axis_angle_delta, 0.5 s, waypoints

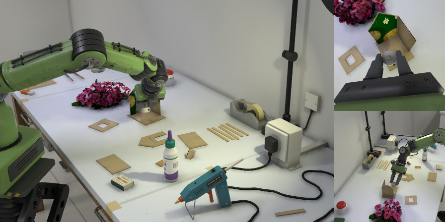R 391 -343 64, 56 37 -75, 55 -84 0, 35. Camera -997 -800 686, 88 24 -41, 25 -97 -4

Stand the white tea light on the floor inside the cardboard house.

position: 2.1 1.3 -2.1; gripper: 3.3
